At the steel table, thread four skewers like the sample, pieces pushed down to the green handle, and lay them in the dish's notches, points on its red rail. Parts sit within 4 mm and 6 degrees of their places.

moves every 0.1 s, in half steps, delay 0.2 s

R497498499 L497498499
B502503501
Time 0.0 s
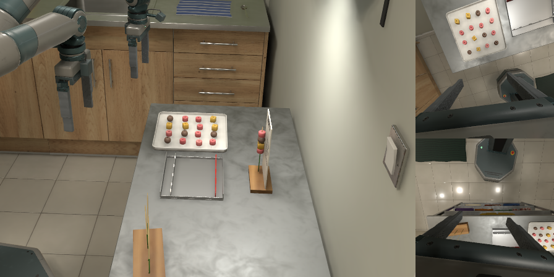C531 R420669564500600500518500598128e379604489 L447686685500600500482500402128e378596730

B508511505
B516522510
B524533514
B530541518
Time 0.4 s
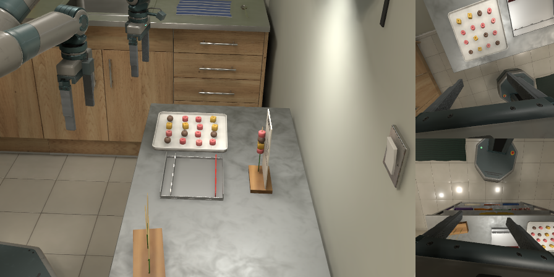C531 R420669566500600500517500599128e381604491 L448685687500600500483500402128e379596732

B534548521
R496498502 B536552523
B537553523
B536551523
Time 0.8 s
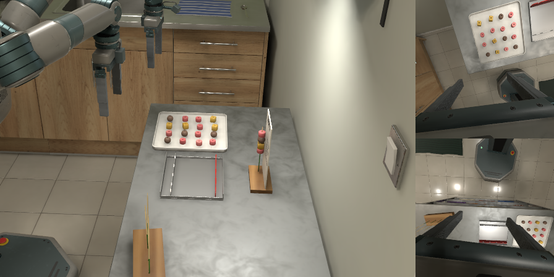C531 R440670590500600500511500599128e401604510 L460686713500600500488500401128e387596750

B534548521
B530542518
B524533514
B516522510
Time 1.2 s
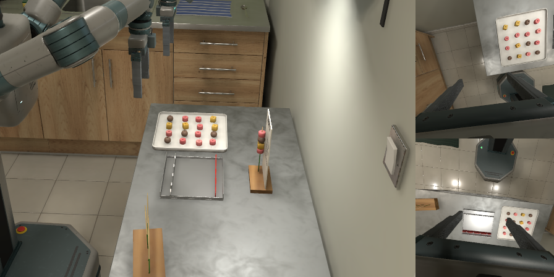C531 R459669618500600500505500600128e425604536 L471686742500600500495500400128e395596774

B508511505
hold
hold
hold
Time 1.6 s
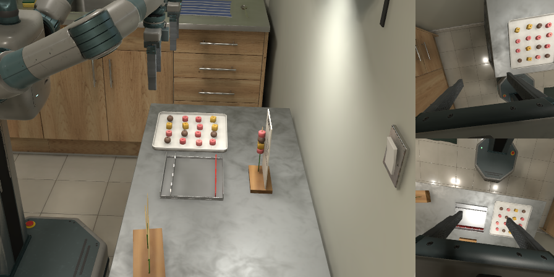C531 R465669629500600499503501600128e436604548 L475686753500600500497500400128e399595786

hold
hold
hold
hold
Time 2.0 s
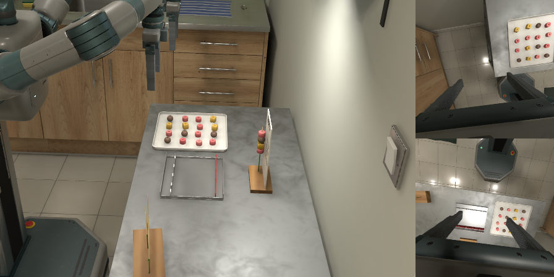C531 R465669628500600500503500600128e437604548 L474686752500600500497500400128e399596786

hold
hold
hold
L499498498
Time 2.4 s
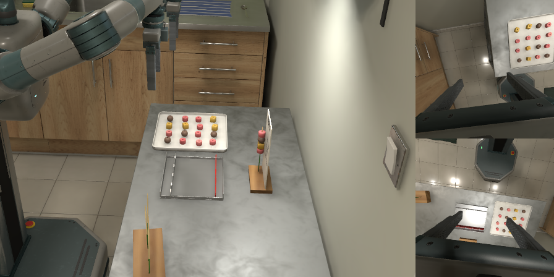C531 R465669629500600500503500600128e437604548 L474686752500600500497500400128e399596786

hold
hold
L497496499
L496496502
L495496507500498500500
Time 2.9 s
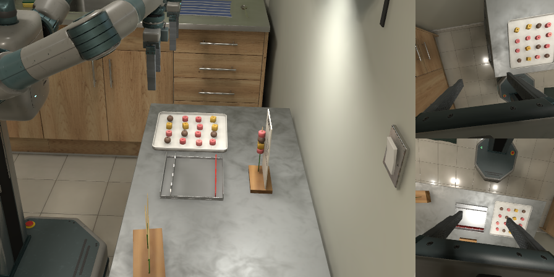C531 R465669629500600500503500600128e437604548 L475686752500600500497500400128e399596786

L492494511502496499500
L490492516501494497500
L488488522501494497500
L485488528501492497500
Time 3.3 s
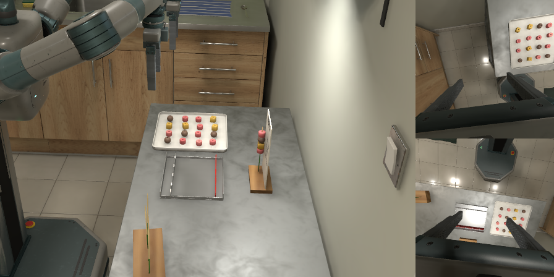C531 R465669629500600500503500600128e437604548 L474685754500600500498500400128e398596787

L483486533501490497500
L481486539501488497500e471500514
L479484542501486497500e467500514
L474486547501486497500e463502516
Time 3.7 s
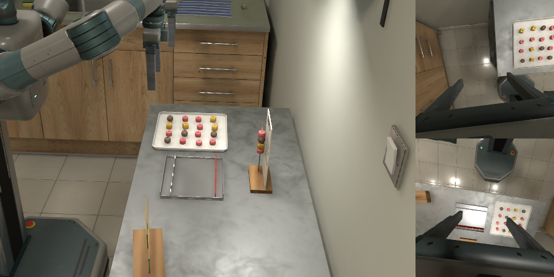C531 R465669629500600500503500600128e437604548 L472684759502600500503500400128e394597789

L471486548501484497500e459506521
L470486551498484496500e456510524
L465488551498482496500
L464492552498482496500
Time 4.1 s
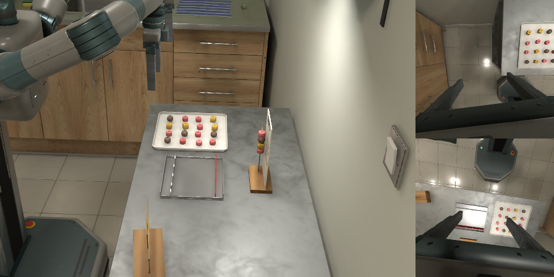C531 R465669629500600500503500600128e437604548 L468682767504600500512500401128e387597793

L462494553498482496500
L459498552496482497500
L458500550496480497500e449528528
L456506547495480498500e449530528
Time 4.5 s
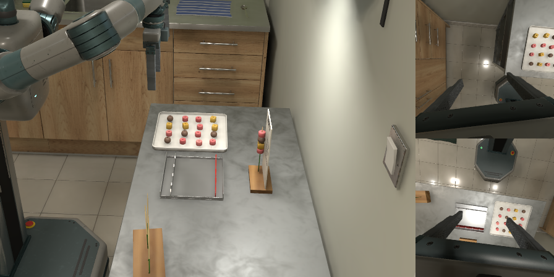C531 R465669629500600500503500600128e437604548 L462681776506600499522498402128e378600798

L457510544495480498500
L457514540493482499500
L459520534493482499500
L461524529490484498500e459558530
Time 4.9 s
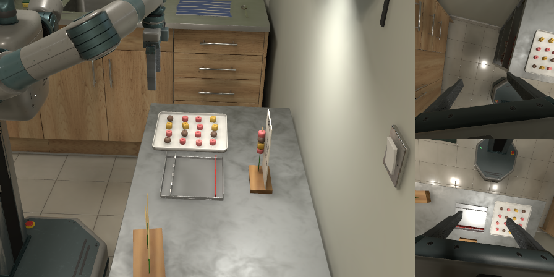C531 R465669629500600500503500600128e437604548 L456682783508600497531494405128e368606803

L464528522490484498500e463560528
L467532514488484499500e467568528
L472536507489486501500e475568526
L478540500487486502500e486574525
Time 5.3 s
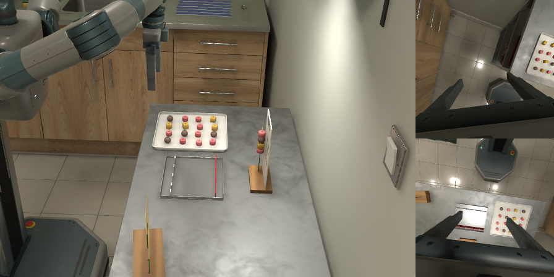C531 R465669629500600500503500600128e437604548 L450686789510599491541488410128e360615808

L483546493487486502500e492580524
L491550482486486503500e500584522
L497554472484486504500e508590521
L508558462482486505500e521598519
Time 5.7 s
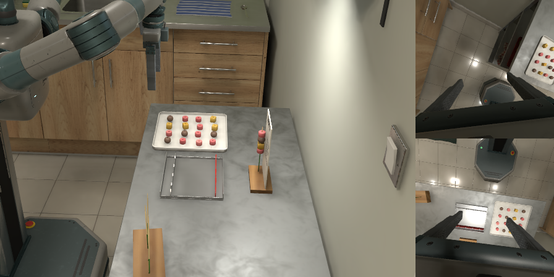C531 R465669629500600500503500600128e437604548 L446694789511598485549481415128e355627812

L515562450480486505500e532600515
L527564437479486508500e548604511
L535562427480486510500e561600505
L541558417480486510500e573596499
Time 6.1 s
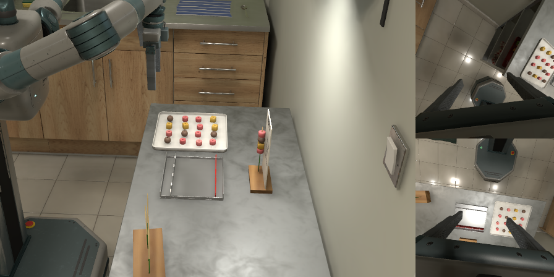C531 R465669629500600500503500600128e437604548 L448702784510597476555475421128e357641815

Re502500504 L545552408483488511500e579586492
L548546400484490513500e588578487
L551538392488492511500e597566480
L554532385490494512500e605558474
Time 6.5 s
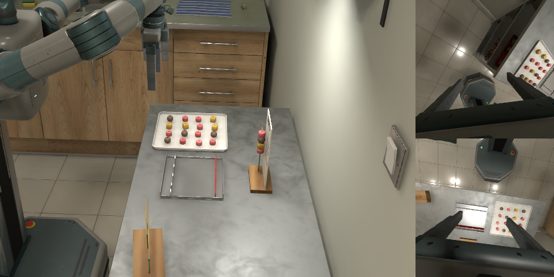C531 R465669629500600500503500600128e437604548 L455714770506594465564469429128e367656816

L551522389495496512500e605542469
L548514391496496511500e607530464
L546508392501498511500e605520460
L543502393505498509500e607508455
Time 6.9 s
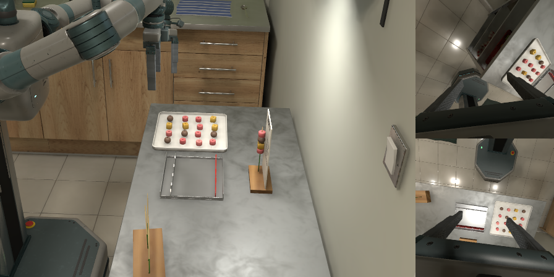C531 R465669629500600500503500600128e436604548 L463719754502592460568470433128e383666812

L541496399506500508500e604494454
L536492403508500507500e597484453
L534488411512500505500e594478450
L531484415513500504500e588472449
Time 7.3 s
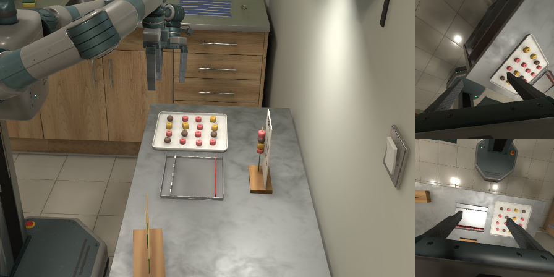C531 R465669629500600500503500600128e437604548 L472720735496592462571476433128e401668806

L528482423514498502500e585466446
L527480428516498501500e577460448
Re504504504 L526480436518498500500e573456445
L523480439518498500500e570454444
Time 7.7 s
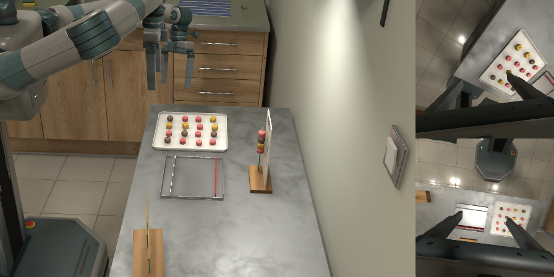C531 R465669629500600500503500600128e436604548 L477718721493595469572483432128e416664798

L522478446519496497500e563450443
L519478453519494497500e554448448
L517478458518494495500e550450448
L517480462518494495500e543450452
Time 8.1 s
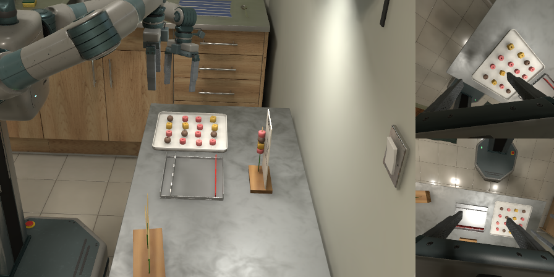C531 R465669629500600500503500600128e437604548 L482715712493598479573490432128e427656789

L515480468516494496500e540452451
L515482472516494496500e534456456
L512482476513494495500e530460458
L510484479513494495500e526466462
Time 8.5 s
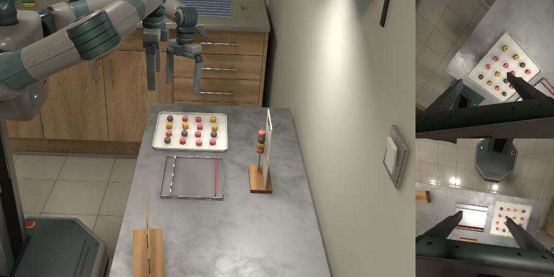C531 R465669629500600500503500600128e436604548 L485712706496599489575496434128e434647781

L510486484512494496500e521470467
L507488487511496495500e517472471
L506490490509496495500e514478475
L504490491e511484481
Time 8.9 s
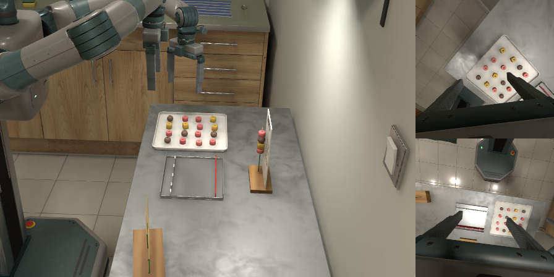C531 R465669629500600500503500600128e437604548 L487710703498600496577499436128e438641775

L502492495504498498500e507490487
hold
hold
hold
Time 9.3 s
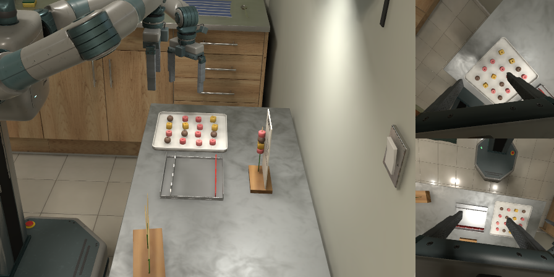C531 R465669628500600500503500600128e437604548 L488709702500600500578500438128e440637772

hold
hold
L496496497
hold
L496496497
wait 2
R497502499 L497502499
R497516499e503522501 L497514499e504518496
R497534499e503540501 L497534499e504538496
R497554499e504558500 L499552498e504554496
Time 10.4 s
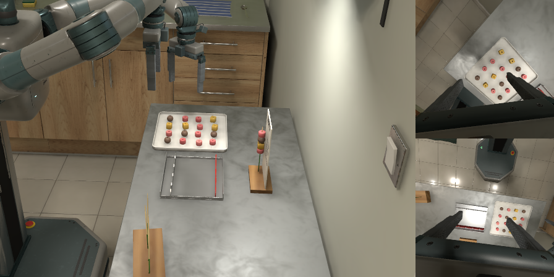C531 R465669629500600500503500600128e437604548 L488708702500600500578500438128e440637772

R499564498e504564500 L499564498e504562496
R499562498e504564500 L499562498e504562496
R497560499e504562500 L497560499e504562496
R497548499e503556501 L497548499e503556496
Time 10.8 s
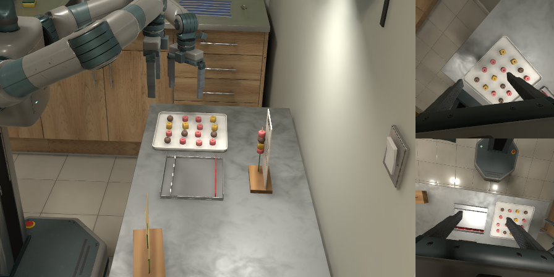C531 R465677629500600500503500600128e437611548 L488716701500600500578500438128e440644772

R497534499e499546503 L497534499e503544496
R497516499 L497516499e501526497
hold
hold
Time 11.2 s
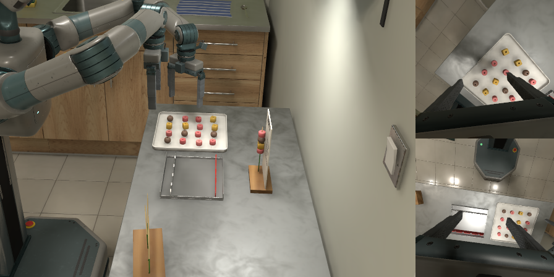C531 R465686628500600500503500600128e437620548 L488725701500600500578500438128e440653772

hold
hold
hold
R495504485507512501460 L497502499500500500460
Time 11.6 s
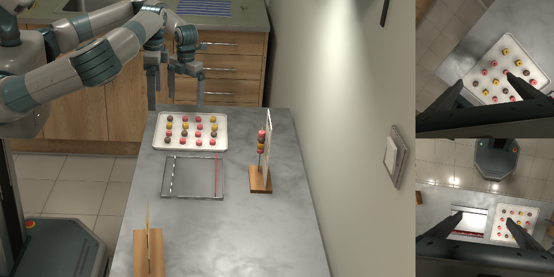C531 R465687629500600500503500600128e437621548 L488726701500600500578500438128e440654772

R491510469516526501460 L497504499500500500460
R485518445528544502460 L497508499502500499460
R484524428536556504460 L498508496502500499460
R483526417543564505460 L498508496502500499460
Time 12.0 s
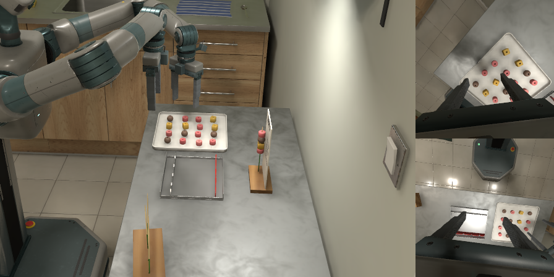C531 R465687627500600503508497600092e435622545 L488726702500600499578500438088e440654772

R484528414544568507471e408572349 L499508498500500500484
R484528414545570504500e393574355 L497508499
R484526414543570505500e383578366 L498508501
R484526416545570504500e374586375 L496508502
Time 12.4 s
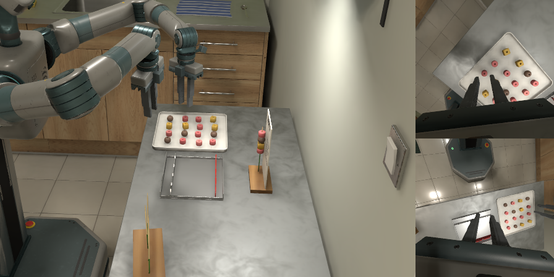C531 R463691616501598522536479591028e424632521 L488728701500600500578500438032e440655772

R488526414546570506500e367590388 L498508501
R488528414546570506500 L498508501
R490528413544570507500 L498508501
R489532407543570505500 L498508501
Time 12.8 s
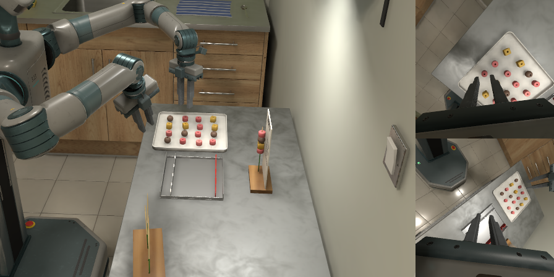C531 R461696600514588546572459556024e404645499 L488729701500600500578500438032e440656772

R488532401543570505500 L498508501
R487538390543570505500 L498506501
R485542382545570504500 L498506501
R487548377543572505500 L499506503
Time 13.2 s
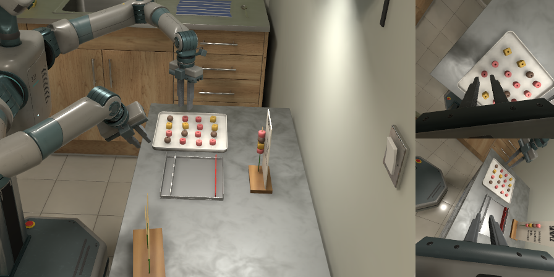C531 R460702585532575557588454512024e379661486 L488731701500600500578500438032e441657772

R486550375543572505500e333582502 L499508503
R486552375543570505500e344568511 L499508503
R486550375545570504500e354564522 L498508501
R486552375543570505500
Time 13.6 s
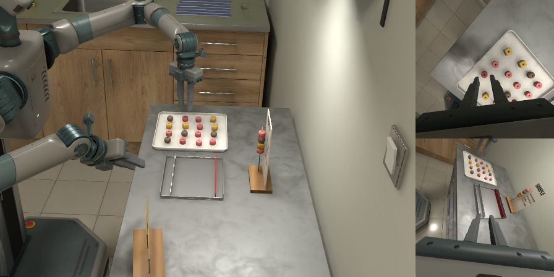C531 R458710565554562557584460465024e349676482 L488732701500600500578500438032e441658772

R488550374543570505500
R491552372542570503500e405530530
R494550373540568504500e424528527 L499500503
R499542386536560504500e446526521
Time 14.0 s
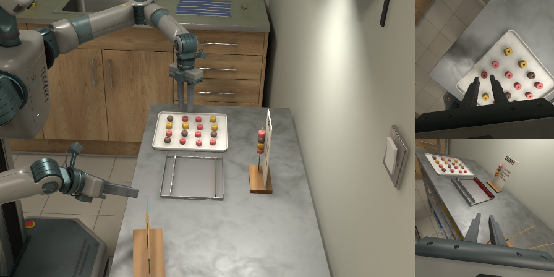C531 R456718544573551546563476426024e326685486 L488733701500600500578500438032e441658772

R501532410529548503500
R500518442519530502500
hold
R497500490
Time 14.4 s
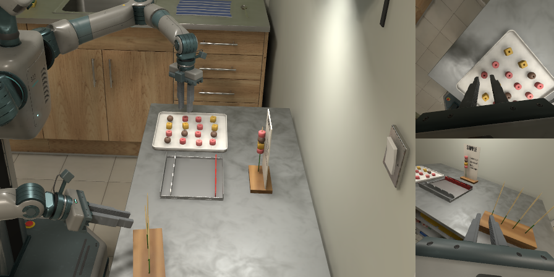C531 R456726524585545528533496406024e316690490 L488733701500600500578500438032e441658772

hold
hold
hold
hold
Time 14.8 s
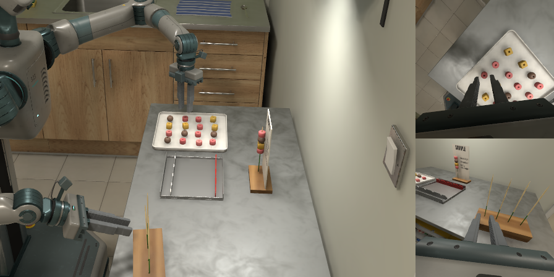C531 R456727520587544525527500404024e314690490 L488733701500600500578500438032e441658772

hold
R497496504 L497500504
R497494504 L498500505
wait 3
L498498501
hold
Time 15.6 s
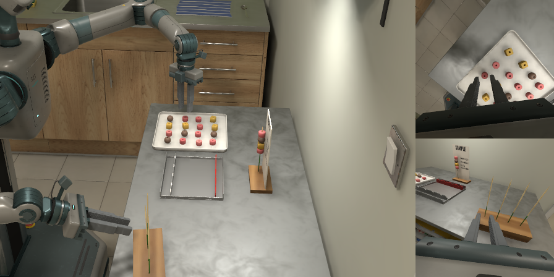C531 R456727521586544525527500404024e314690490 L488733702500600500578500438032e441658772

R506502504 L498510501
R524510508 L496532502
R541516511498502501500 L496554502
R554518513 L498562501
R556514512 L499552503
R549510513 L498532501
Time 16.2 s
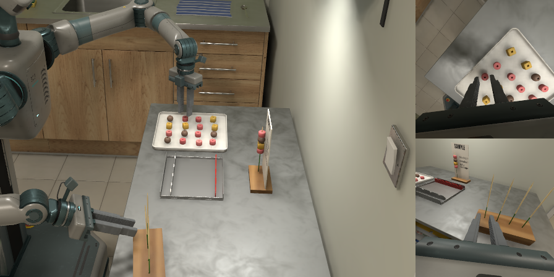C531 R461729522586544524527500404024e318690489 L488739702500600500578500438032e441661772

R537504511
hold
hold
hold
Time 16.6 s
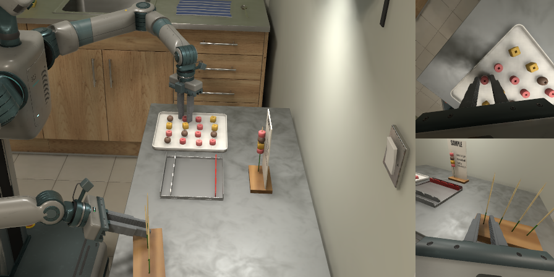C531 R469731524586544524526500404024e328690486 L488745701500600500578500438032e442665772

R498498501
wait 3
R498498501500500500476 L499498503500500500488
hold
hold
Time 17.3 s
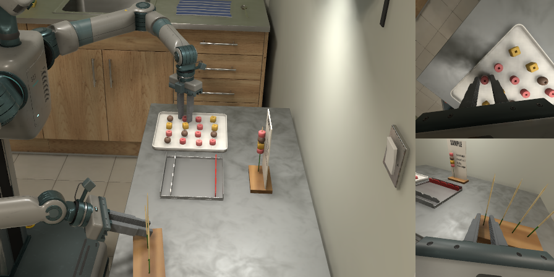C531 R469731524586544524526500404024e330690486 L488745701500600500578500438032e442665772

L498498501
R498484501 L498490501
R499464503e500502500 L498474501
R499442503 L499460498
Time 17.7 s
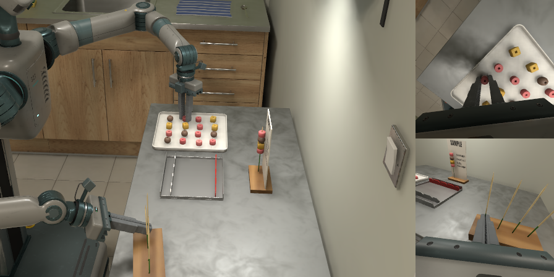C531 R469731524586544524526500404001e330690486 L488745702500600500578500438021e442665772

R498430505 L497450495
R504432525499496498500 L500444487e504466487
R514444558499490498500 L503440476
R524462596499484498500 L505440466
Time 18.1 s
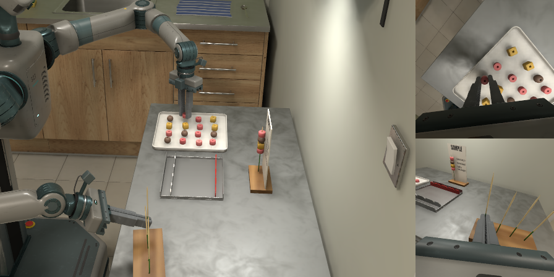C531 R469724524586544524526500404001e329690486 L488740701500600500578500438021e442662772

R530476626500480500500 L508440458
R534488647500478500500 L507444452
R536494656500476500500 L508448445
R536500664500474500500 L508452440
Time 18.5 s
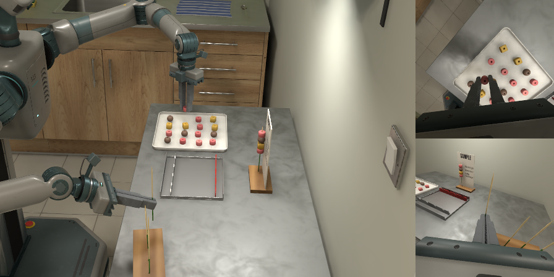C531 R472717534585544528532500405001e337686484 L489731697500600500578500438021e443656768

R536502665500474500500e658432503 L509456437e519486461
R536504668502474499500e665444515 L509456437e524472441
R537504672502474499500e669468524 L509456437
R539502680502472499500e679484540 L510454436
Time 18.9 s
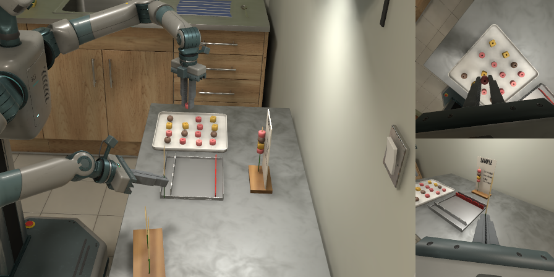C531 R478717559581544539544499410001e359674482 L490723688500600500578500438021e447652760

R536502670500474500500e665508547 L509456437
R536502665500474500500e659522557 L509454437
R534502664502474499500e651528565 L509454437
R536500664502474499500 L509454437
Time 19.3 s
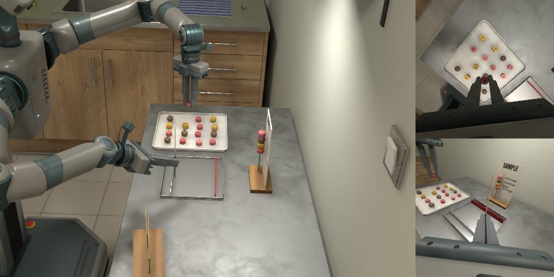C531 R485718590573544552558499419001e387670488 L493715676500600500578500438021e451647750

R536502664502474499500e642528585 L509456437e511488454
R536506661500476500500e634528592 L509458437e513482433
R533514654500476500500e621528593 L509460437
R526534626500480500500e597536585 L509464437
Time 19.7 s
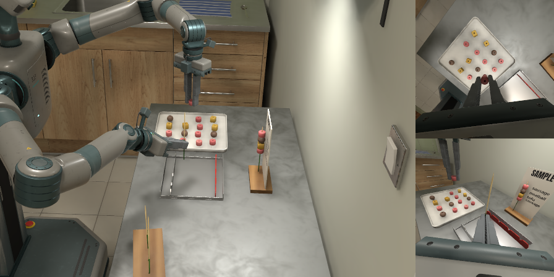C531 R491718617564544563570500428001e411674499 L495708665500600500578500438021e454643740

R517558583e558564558 L509464437
R507572541e522586531 L508470440
R501568515e500590513 L508476445
R499546503e491570505 L506482450
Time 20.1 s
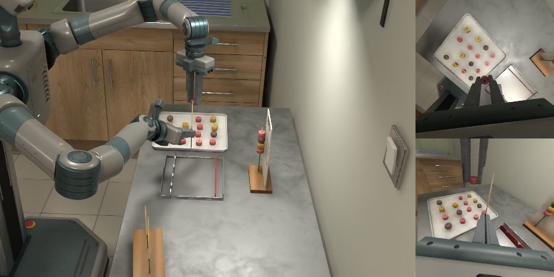C531 R496722637557544569577500436001e428680513 L496702656500600500578501438021e455640729

R498526501 L504488455
L503492467
R498502501499500498500 L502496481
hold
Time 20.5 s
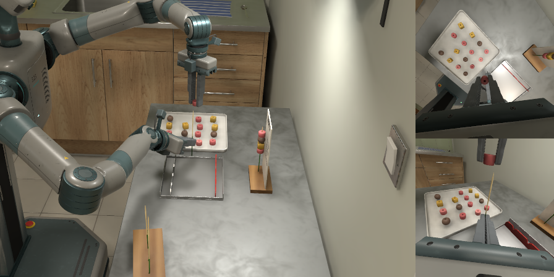C531 R497733640556544570578500437001e428692515 L498698645500600500578501438021e456638719

hold
hold
L489498492
L482500482
